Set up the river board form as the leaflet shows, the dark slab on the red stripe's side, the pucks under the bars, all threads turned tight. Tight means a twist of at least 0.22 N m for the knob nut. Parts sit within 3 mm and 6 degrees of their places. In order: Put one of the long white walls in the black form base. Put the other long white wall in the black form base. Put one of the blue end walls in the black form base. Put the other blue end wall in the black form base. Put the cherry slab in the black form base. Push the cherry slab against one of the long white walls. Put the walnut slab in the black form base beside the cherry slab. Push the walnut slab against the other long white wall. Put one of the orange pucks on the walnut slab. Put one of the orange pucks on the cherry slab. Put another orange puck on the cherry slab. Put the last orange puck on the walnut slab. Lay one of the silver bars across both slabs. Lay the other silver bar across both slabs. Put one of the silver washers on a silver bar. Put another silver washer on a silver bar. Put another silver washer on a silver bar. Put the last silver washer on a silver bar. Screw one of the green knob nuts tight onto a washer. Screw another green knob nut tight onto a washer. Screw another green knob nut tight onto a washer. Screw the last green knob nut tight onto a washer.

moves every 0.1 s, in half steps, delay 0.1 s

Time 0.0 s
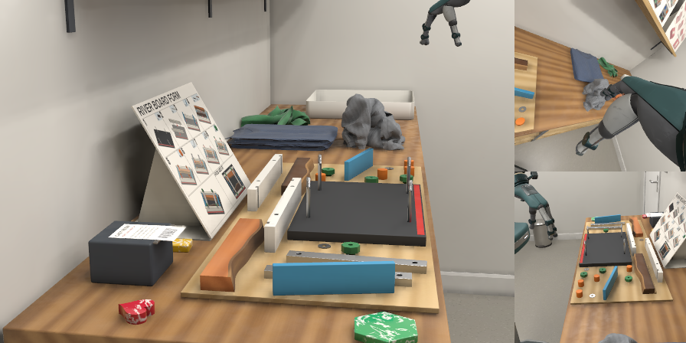C513 R626531755499600499443500582096t515488623i521606624m504606625e695450665

hold
R500504500
R500516500e500516500
R500530500e500532500
R500542500e500542500
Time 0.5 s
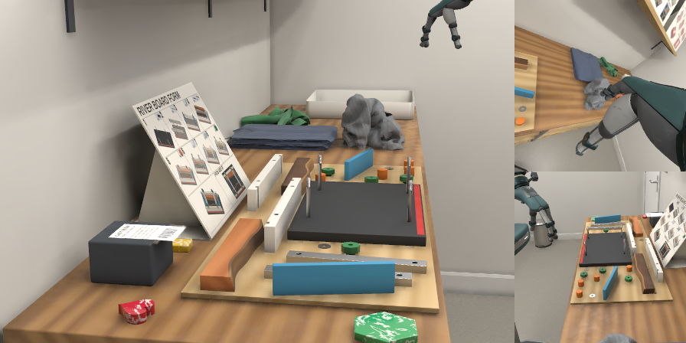C513 R626534754499600499443500582096t515488623i521606624m504606625e695451665

R500550500e499542504
R500552500e497542503
R500544500e499542502
R500540500e500542500
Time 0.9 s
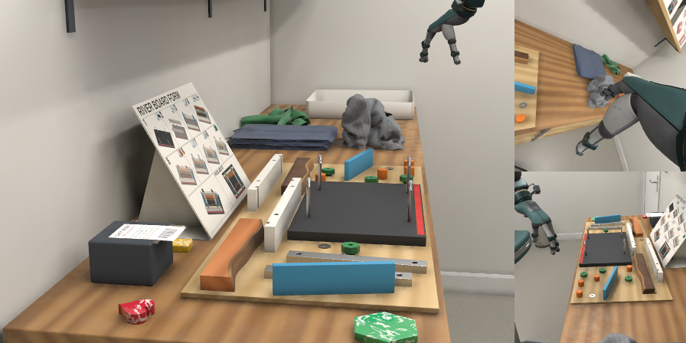C513 R626544755499600499443500582096t515488623i521606624m504606625e694460666

R500540500e500542500
R500542500e500542500
R500542500e500542500
R500540500e500542500
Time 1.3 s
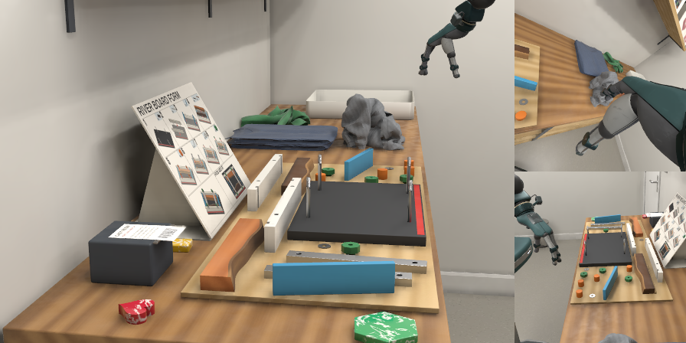C513 R626553755499600499443500582096t515488623i521606624m504606625e694469666

R500538500e501542498
R500530500e503542497
Re503528497
hold
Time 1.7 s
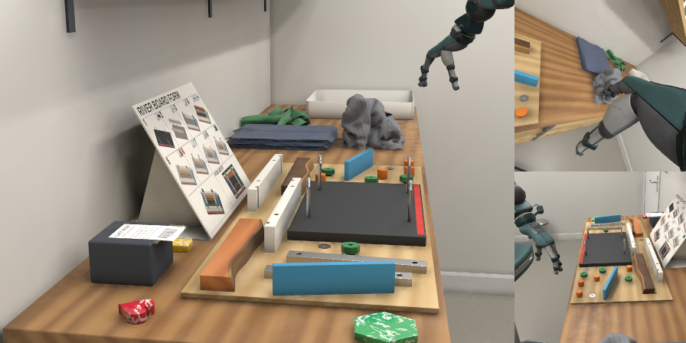C513 R626561754499600499443500582096t515488623i521606624m504606625e695478666

hold
hold
R500502500
hold
B500500502
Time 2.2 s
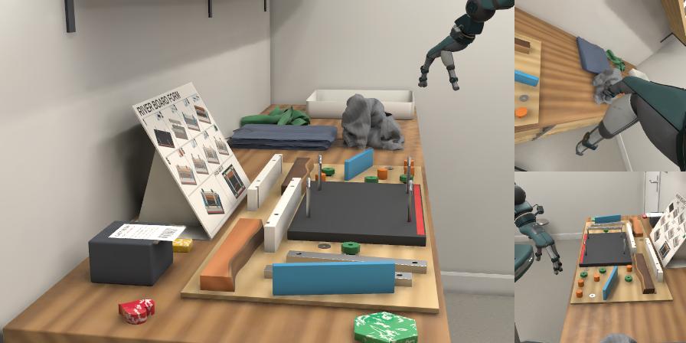C513 R626560754499600499443500582096t515488623i521606624m504606625e695479665

B501500507
B501500513
B501500520
B502500526
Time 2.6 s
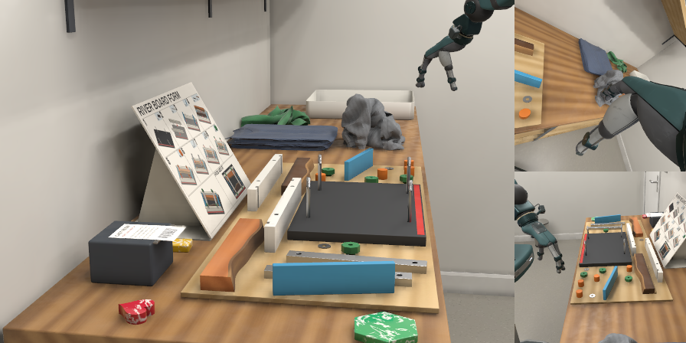C513 R623560753499600499441500580096t515488623i521606624m504606625e695479665

B503500532
B503500538
B503500544
B504500549
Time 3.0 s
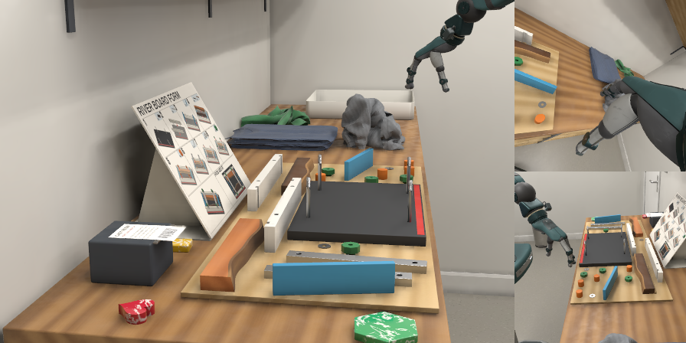C513 R615560745499600499433500574096t515488623i521606624m504606625e694479665

B505500554
R498502499 B505500559
B505500563
B505500567
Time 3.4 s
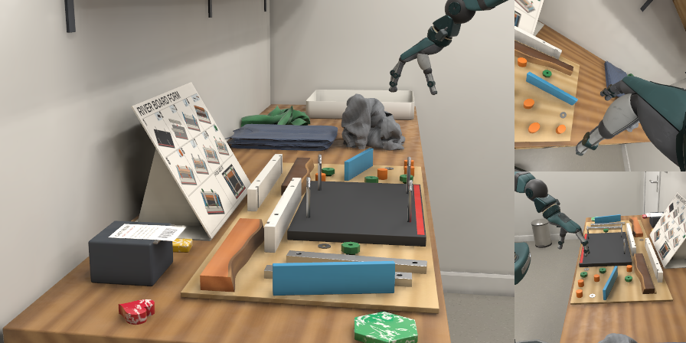C513 R602561730499600499421500562096t515488623i521606624m504606625e694479665

B506500571
B507500575
B507500578
B506500581
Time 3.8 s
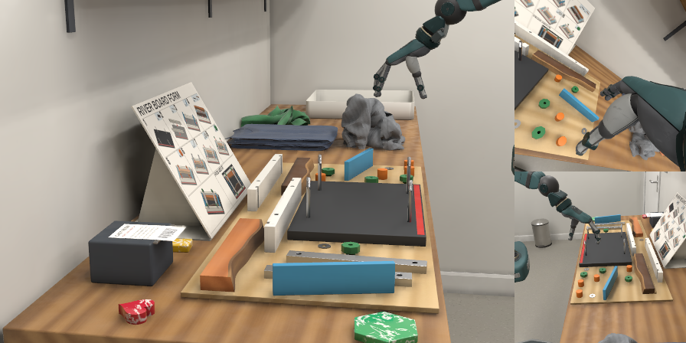C513 R589561709500600499410500543096t515488623i521606624m504606625e693479665

R501498498 B506501582
B507501584
B507501585
B507501586
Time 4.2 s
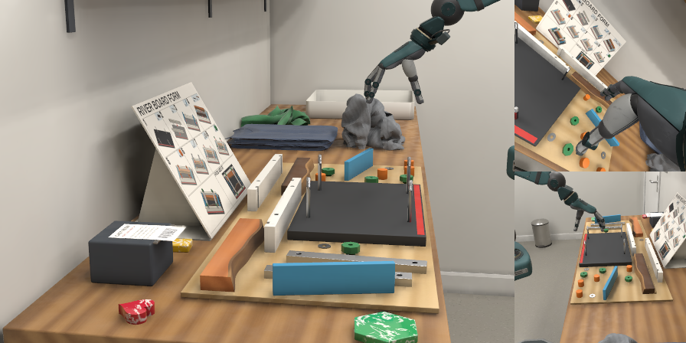C513 R581560681500600499402500520096t515488623i521606624m504606625e693479664

R500500500 B507501586
B507501586
B507501585
B507500584
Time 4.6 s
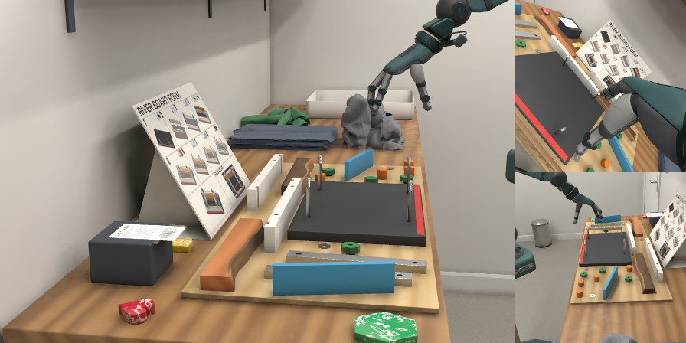C513 R580560651500600499400500494096t515488623i521606624m504606625e692479664

B507500582
B507500580
B507500578
B506500575
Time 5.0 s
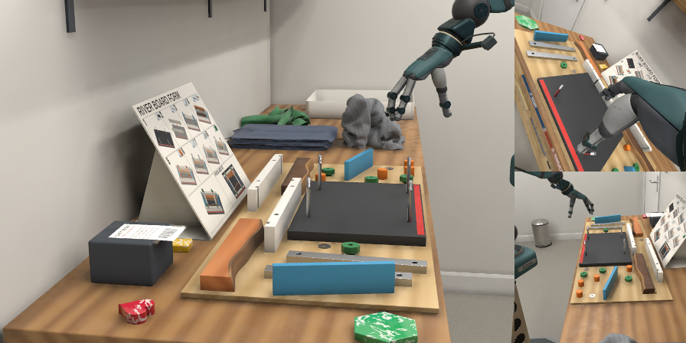C513 R586560623500600499405500469096t515488623i521606624m504606625e692479663

B505500571
B505500568
B505500563
B505500559
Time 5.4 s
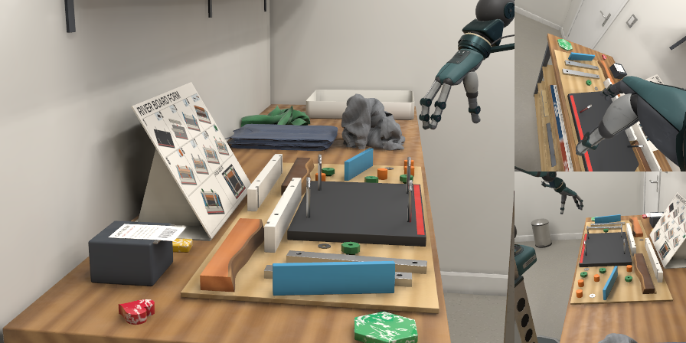C513 R597560602500600499413500450096t515488623i521606624m504606625e692479663

R500500500 B505500554
B504500549
B504500543
B503500537
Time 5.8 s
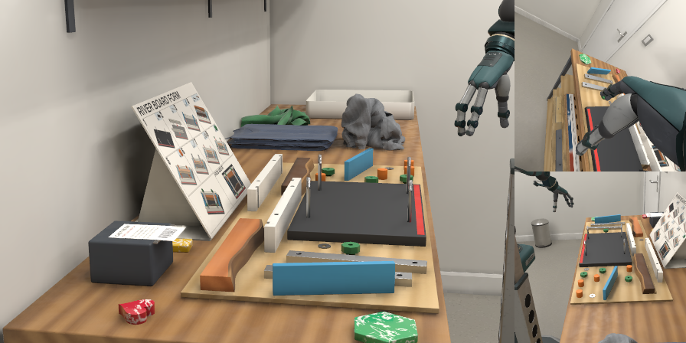C513 R608560587501600499422500437096t515488623i521606624m504606625e692479662

R500500500 B503500532
B502500526
B502500520
B501500513
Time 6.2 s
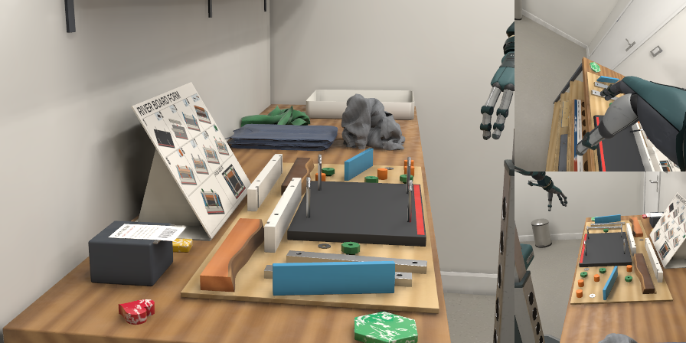C513 R615560579501600499428500430096t515488623i521606624m504606625e692479662

R497500501 B501500507
hold
hold
hold
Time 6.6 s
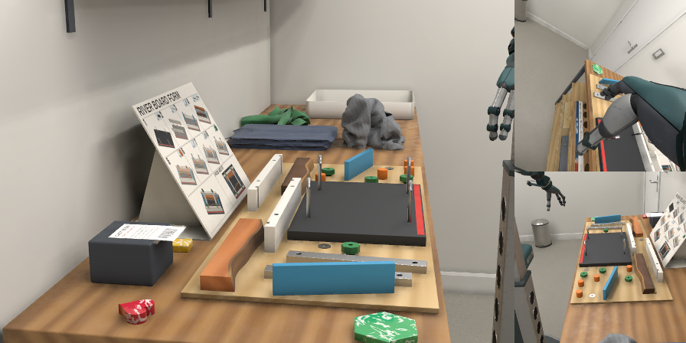C513 R616560578501600499430500429096t515488623i521606624m504606625e692479661

hold
R478506502498508499500t500511501i500489501m500488500
R453512506496516499500
R424520507497524497500t500513501i500487500m500488500
R403526512495528496500t500512500i500489500m500488500
